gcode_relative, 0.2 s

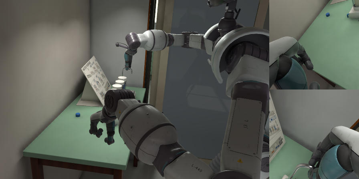R 627 -544 246, 9 -7 -99, 12 -99 8, 5, tips 22 46 153, 29 71 155, 6 71 154. L 561 250 134, 0 0 -100, -85 53 0, 18, tips 24 -31 133, 25 -86 136, 9 -54 93. Base. Camera 315 1028 663, 15 -93 -34, -98 -18 6

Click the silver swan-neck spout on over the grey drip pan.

T1 G91 G1 X-0.7 Y0.2 Z-4.3 A0.1 B-0.4 C0.1 S0.0
T2 G91 G1 X0.0 Y0.0 Z0.0 A0.0 B0.0 C0.0 S18.3
